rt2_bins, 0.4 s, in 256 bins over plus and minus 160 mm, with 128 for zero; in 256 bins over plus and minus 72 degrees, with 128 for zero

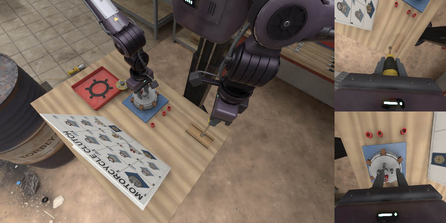R 361 -78 958, 0 0 -100, 100 0 0, 33. L 359 246 1143, -1 1 -100, -94 -34 0, 29. Base. Camera 611 255 1539, -38 -28 -88, -65 76 4

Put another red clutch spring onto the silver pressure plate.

0 160 191 119 128 128 128 179 128 129 128 128 128 128 254 128 128 128
